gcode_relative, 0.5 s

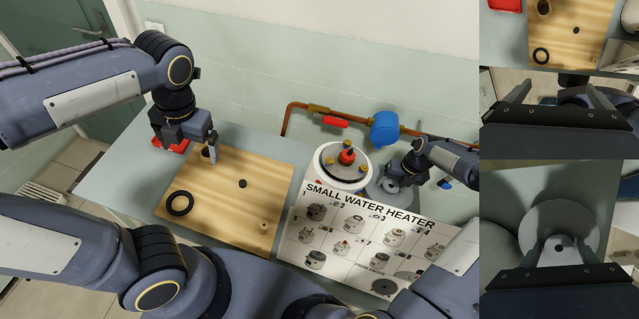R 593 -346 65, 0 0 -100, 0 -100 0, 71. L 301 238 383, 0 0 -100, 0 -100 0, 110. Base. Head 20 56. Camera 40 24 812, 53 19 -83, 34 -94 0

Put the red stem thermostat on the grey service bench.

T1 G91 G1 X0.4 Y1.6 Z25.0 A0.1 B-0.1 C0.0 S78.1
